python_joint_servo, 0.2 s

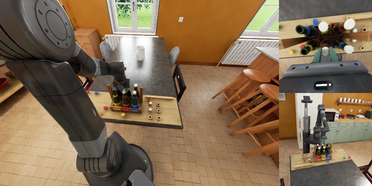R joints 47 20 106 -2 44 9, 284 -344 256, 10 -14 -98, -82 -58 0, 26. Torso joints 484. Base. Head -49 48. Camera -118 -61 763, 44 -50 -74, -75 -66 0
arm.servo_j([0.821, 0.349, 1.846, -0.034, 0.772, 0.158])
arm.gripper.move(0.026)
torso.move(0.484)
base.move(0.000, 0.000, 0.000)
head.move(-0.853, 0.838)

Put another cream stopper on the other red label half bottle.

arm.servo_j([0.823, 0.348, 1.845, -0.032, 0.773, 0.156])
arm.gripper.move(0.048)
head.move(-0.850, 0.837)
